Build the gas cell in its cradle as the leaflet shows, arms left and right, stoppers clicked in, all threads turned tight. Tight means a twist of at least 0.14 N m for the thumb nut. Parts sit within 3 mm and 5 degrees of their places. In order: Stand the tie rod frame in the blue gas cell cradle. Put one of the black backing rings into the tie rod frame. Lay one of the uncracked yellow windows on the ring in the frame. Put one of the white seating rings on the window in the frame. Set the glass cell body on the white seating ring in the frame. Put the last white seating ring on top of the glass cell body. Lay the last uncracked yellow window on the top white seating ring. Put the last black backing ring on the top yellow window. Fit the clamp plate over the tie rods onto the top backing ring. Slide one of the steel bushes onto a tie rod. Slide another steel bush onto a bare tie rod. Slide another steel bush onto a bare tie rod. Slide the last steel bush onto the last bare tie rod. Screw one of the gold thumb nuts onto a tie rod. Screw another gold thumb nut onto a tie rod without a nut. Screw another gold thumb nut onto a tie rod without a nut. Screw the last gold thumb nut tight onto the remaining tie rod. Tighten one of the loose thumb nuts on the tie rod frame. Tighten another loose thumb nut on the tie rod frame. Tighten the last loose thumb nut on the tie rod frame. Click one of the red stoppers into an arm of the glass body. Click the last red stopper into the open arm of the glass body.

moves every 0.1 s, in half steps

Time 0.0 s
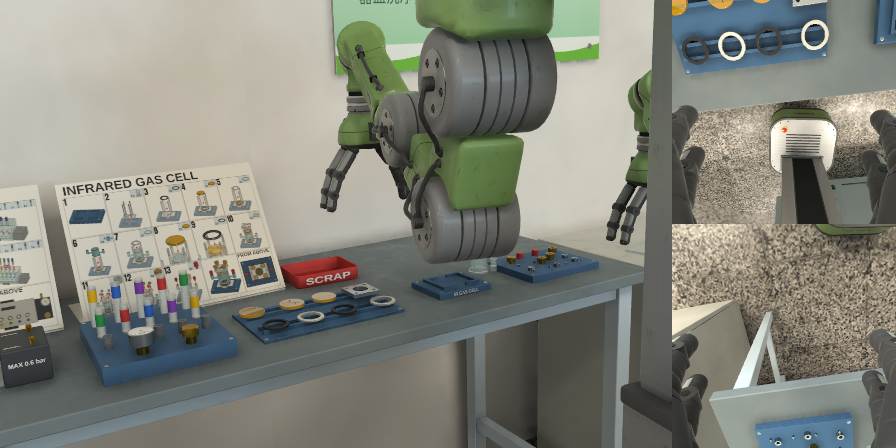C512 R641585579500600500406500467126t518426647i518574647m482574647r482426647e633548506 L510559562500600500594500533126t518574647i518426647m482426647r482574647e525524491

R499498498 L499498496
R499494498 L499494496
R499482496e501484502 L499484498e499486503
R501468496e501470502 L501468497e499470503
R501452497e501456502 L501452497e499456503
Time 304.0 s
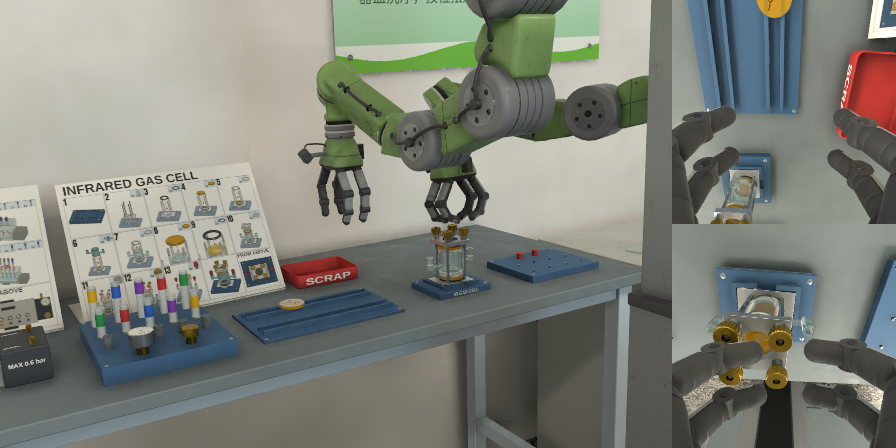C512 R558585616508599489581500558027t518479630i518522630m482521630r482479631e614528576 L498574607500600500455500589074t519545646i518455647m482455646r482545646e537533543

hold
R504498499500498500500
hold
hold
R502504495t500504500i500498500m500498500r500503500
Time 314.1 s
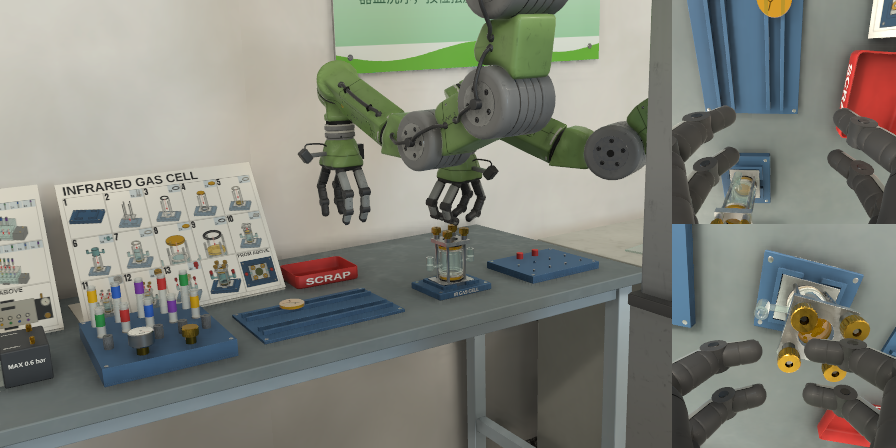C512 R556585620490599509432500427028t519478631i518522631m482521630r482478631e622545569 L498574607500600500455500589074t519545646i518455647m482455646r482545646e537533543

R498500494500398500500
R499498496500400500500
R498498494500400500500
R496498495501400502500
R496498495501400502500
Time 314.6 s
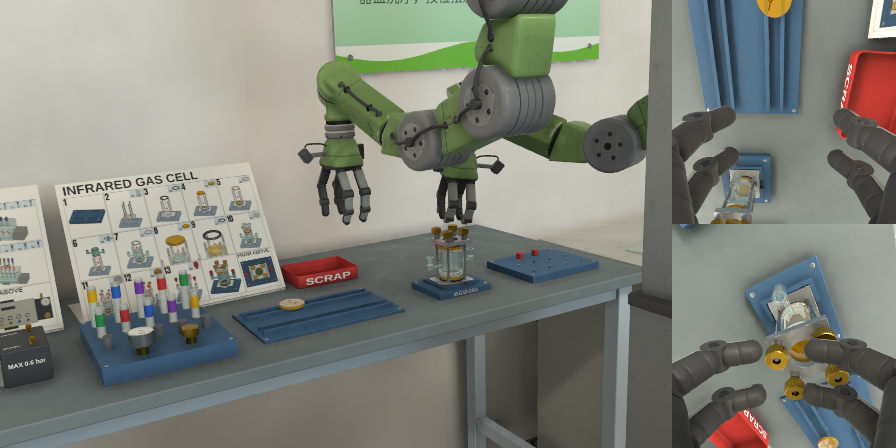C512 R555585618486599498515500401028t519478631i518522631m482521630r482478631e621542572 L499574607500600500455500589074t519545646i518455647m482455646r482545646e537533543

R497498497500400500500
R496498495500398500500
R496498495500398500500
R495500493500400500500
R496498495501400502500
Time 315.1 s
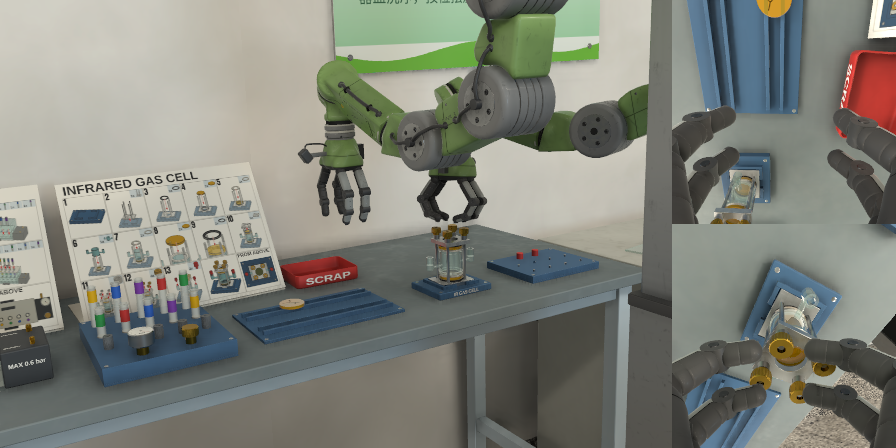C512 R553585617494599488587499450028t519478631i518522631m482521630r482478631e616535576 L498574607500600500455500589074t519545646i518455647m482455646r482545646e537533543

R496498495501400502500
R495498493500400500500
R495498493500398500500
R495498493501398502500
R495498493501400502500
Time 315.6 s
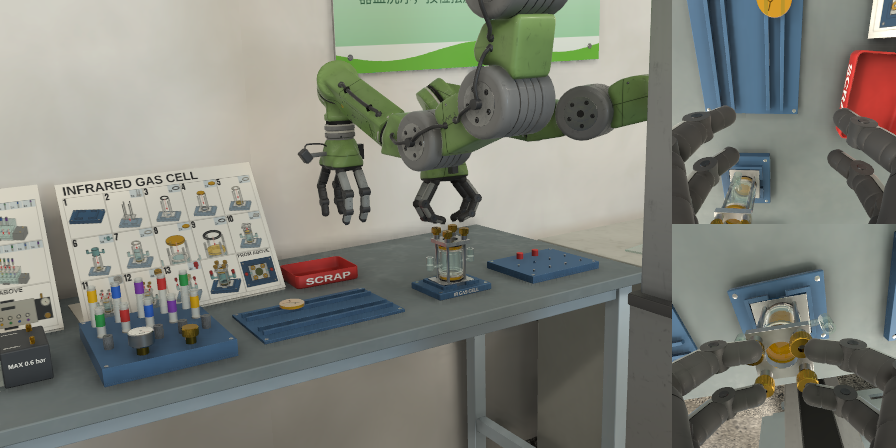C512 R552585616505599487593500538028t519478631i518522631m482521630r482478631e611528578 L498574607500600500455500589074t519545646i518455647m482455646r482545646e537533543

R495498493500400500500
R495498493500400500500
R497498492500402500500
R497498492501414502500
R500498494501430502500
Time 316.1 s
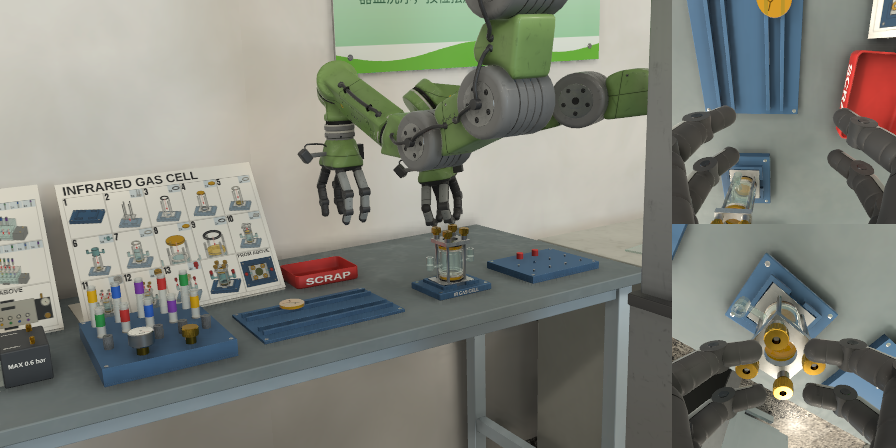C512 R551585614513599495532500595028t519478631i518522631m482521630r482478631e608522575 L498574607500600500455500589074t519545646i518455647m482455646r482545646e537533543

R501500497500458500500
Re497478499
R502498499
hold
hold
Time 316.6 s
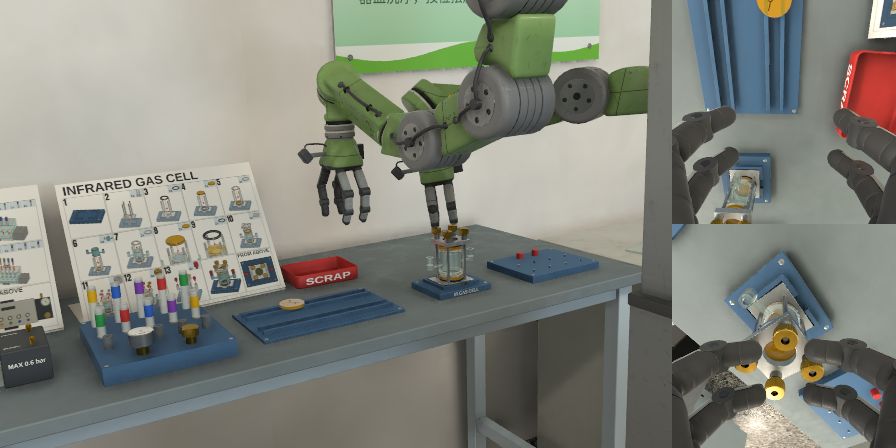C512 R550585614514599498514500599028t519478631i518522631m482521630r482478631e607520575 L498574607500600500455500589074t519545646i518455647m482455646r482545646e537533543

R504504501t500503500i500497500m500497500r500503500
R504508501t500505500i500495500m500495500r500505500
R503508501503500501500t500505500i500495500r500505500
R502506499i500495500m500495500r500505500
Rt500503500i500495500m500495500r500505500
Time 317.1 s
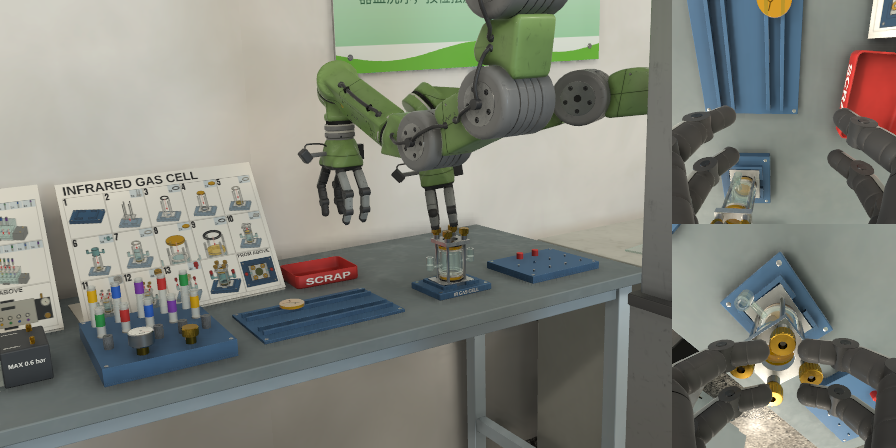C512 R551587615514599499514499599018t519483631i518517631m482516630r482483631e608522574 L498574607500600500455500589074t519545646i518455647m482455646r482545646e537533543

Ri500495500m500495500r500505500
R502498499t500503500i500495500m500495500r500505500
Rt500504500i500500499m500495500r500505500
Rt500499500i500500499m500495500r500505500
Rm500495500r500505500
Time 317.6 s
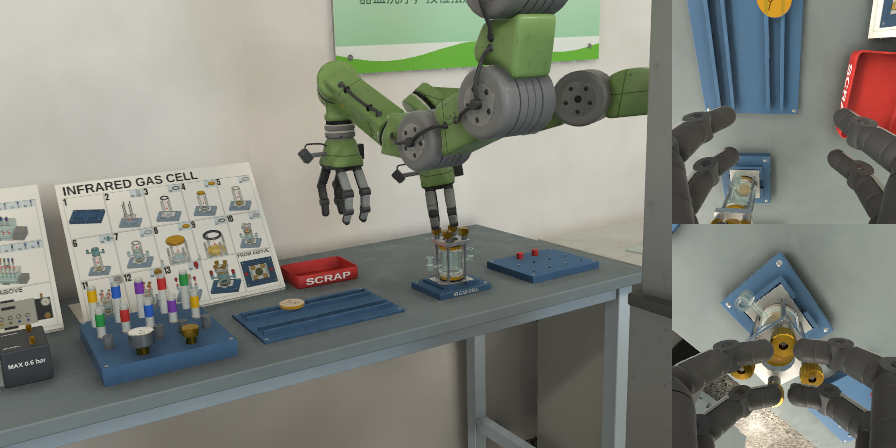C512 R551587614514599499514499599013t519486631i518515631m482509631r482491631e608522574 L499574607500600500455500589074t519545646i518455647m482455646r482545646e537533543

Rm500495500r500505500
Rt500505498i500494497m500495497r500505497
R504498499500502500500t500513493i500483490m500485489r500515489
R502498493500534500500t500519488i500474482m500477480r500523480
R500500489500576500500t500520486i500472479m500476480r500524479e496504508
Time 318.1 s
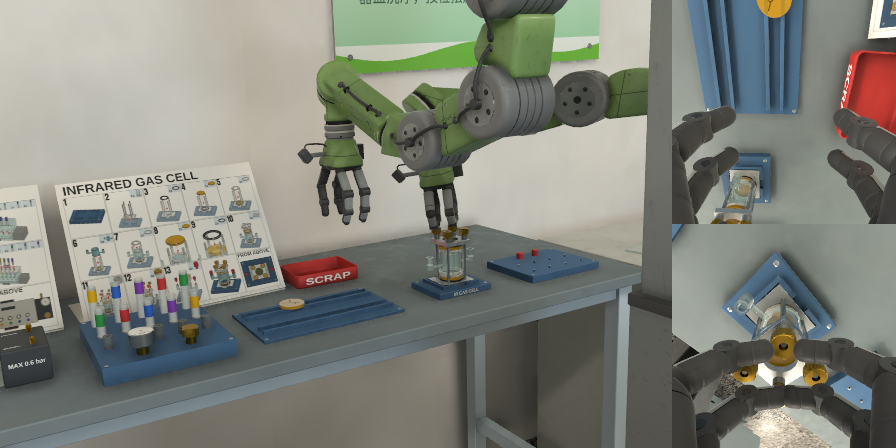C512 R550587614513599496530499596012t519486631i518515631m482505629r482495629e608522575 L498574607500600500455500589074t519545646i518455647m482455646r482545646e537533543

R497500486500604500500t500521486i500471478r500524481e499510509
R493502487500614500500i500470478
R490502491500616500500
R489502493500614500500
R490502495500614500500
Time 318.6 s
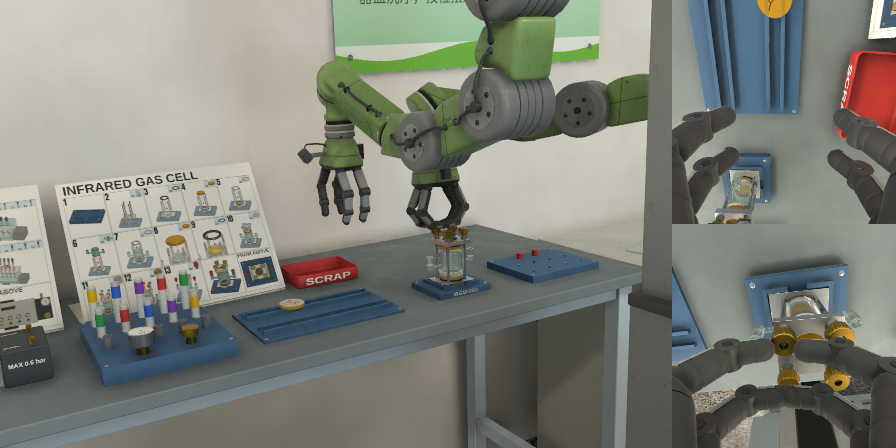C512 R547587611504599487596500527012t519486631i518515631m482505629r482495629e608527576 L498574607500600500455500589074t519545646i518455647m482455646r482545646e537534543

R489502498500616500500
R490502501500616500500
R491502505500614500500
R493502509500614500500
R493504511500614500500
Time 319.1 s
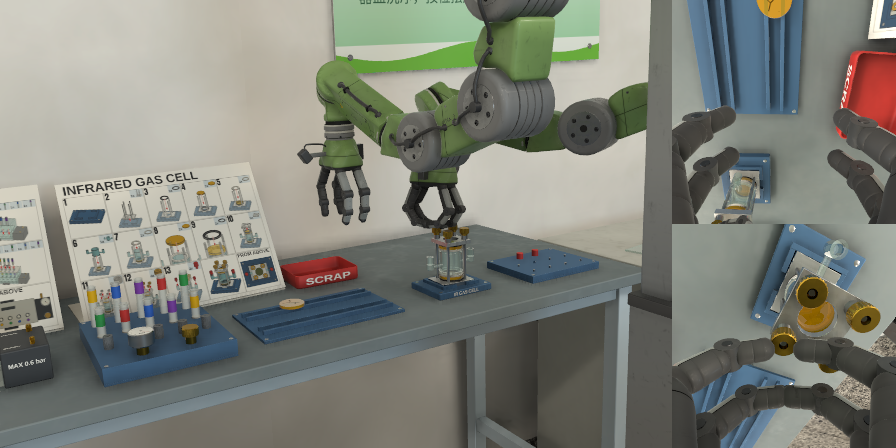C512 R543587612491599490573500432012t519486631i518515632m482505629r482495629e611534575 L498574607500600500455500589074t519545646i518455647m482455646r482545646e537534543

R496504512500616500500
R498504513500616500500e510514492
R503504514500614500500e507512491 Le499496503
R505504515500614500500
R509504514500614500500
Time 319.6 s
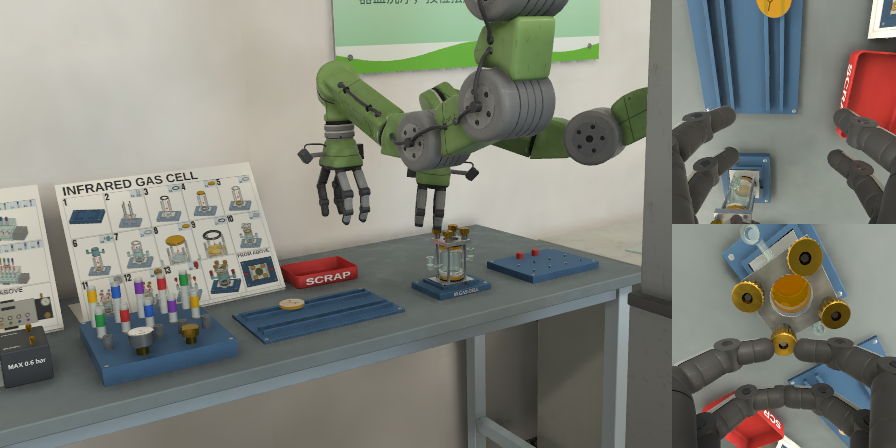C512 R541587616487599502480500402012t519486632i518515632m482505629r482495629e613539573 L498574607500600500455499589074t519545646i518455647m482455646r482545646e537533543

R513504512500614500500
R515504512500614500500
R518504509500616500500
R519502506500614500500
R520502503500612500500
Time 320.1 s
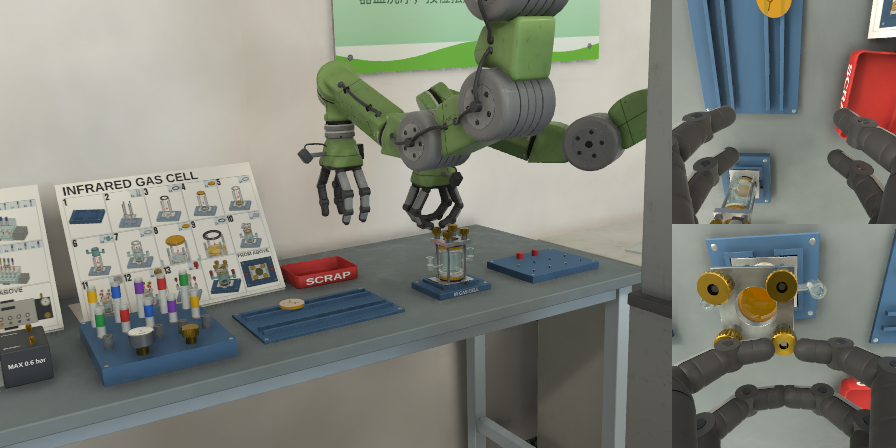C512 R544587620495599513406499465012t519487632i518515632m482505629r482495629e612541572 L498574607500600500455500589074t519545646i518455647m482455646r482545646e537533543

R517502500500582500500
R510502499500540500500t499520485i501470476
hold
hold
R511502496500548500500
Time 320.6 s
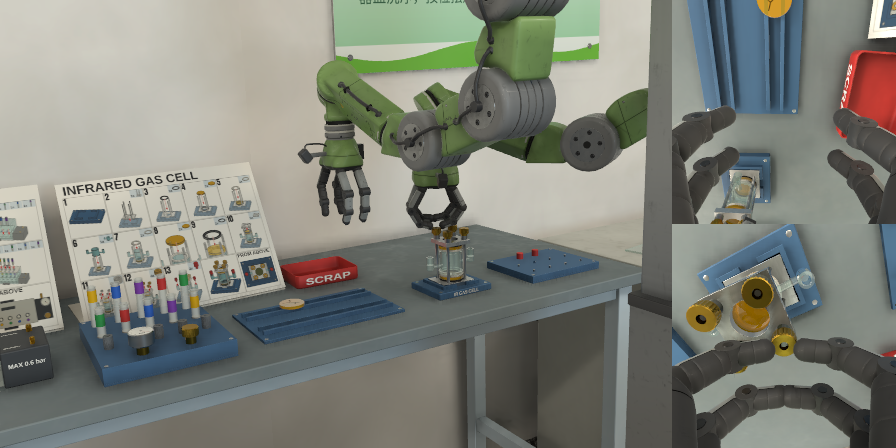C512 R546587620499599513400499495012t519487632i518515632m482505629r482495629e611541572 L498574607500600500455500589074t519545646i518455647m482455646r482545646e537533543

R518502496500590500500
R513502495499572498500
R508502497499530498500
hold
hold
